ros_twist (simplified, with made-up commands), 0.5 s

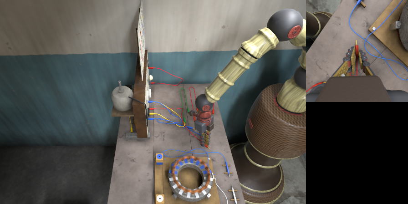R 527 181 23, -12 14 -98, 73 68 1, 10. Base. Camera 764 782 984, 3 -68 -73, -100 -1 -3

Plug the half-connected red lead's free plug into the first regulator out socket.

twist: {linear: {x: -0.006, y: -0.011, z: 0.086}, angular: {x: 0.01, y: 0.00, z: -0.09}}
gripper: {position: 0.000}
cmd_vel: {linear: {x: 0.000, y: 0.000}, angular: {z: 0.000}}
